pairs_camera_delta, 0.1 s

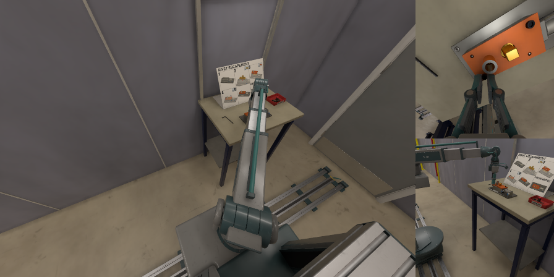R 302 -161 969, 1 64 77, 100 1 -2, 9. Base. Camera 1558, 0 -64 -77

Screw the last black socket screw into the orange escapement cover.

position x=-5 y=-1 z=+1 rotation rx=+0.0 ry=+23.7 rz=+29.4 grip=-4 | base forward=+0 left=+0 turn_left=+0.0
